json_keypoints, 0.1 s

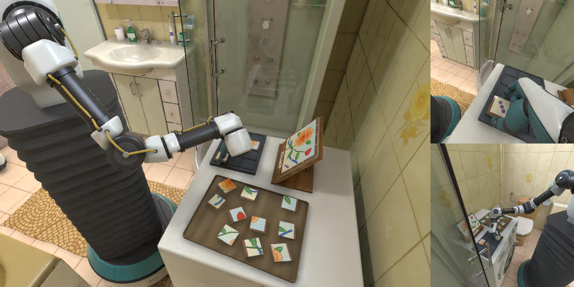R 430 -310 29, -26 29 -92, 74 67 0, 29, tips 16 16 124, 14 75 126, 6 45 63, -10 43 56, -22 42 51. Base. Camera 108 -892 674, 34 67 -66, 88 -48 -4
{"arm": {"points": [461.3, -344.8, 139.4, 412.3, -326.0, 28.8, 448.4, -293.4, 29.0], "thumb": [15.9, 16.1, 124.5], "index": [14.3, 74.8, 125.5], "middle": [6.3, 44.9, 63.1], "ring": [-10.0, 42.8, 55.7], "little": [-21.8, 42.0, 50.9]}, "base": [0.0, 0.0, 0.000]}

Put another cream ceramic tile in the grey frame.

{"arm": {"points": [460.7, -344.8, 139.9, 409.9, -327.5, 29.3, 449.3, -291.9, 29.5], "thumb": [15.9, 12.1, 124.5], "index": [14.3, 78.8, 125.5], "ring": [-10.1, 43.1, 55.5], "little": [-21.1, 41.2, 51.5]}, "base": [0.0, 0.2, 0.000]}
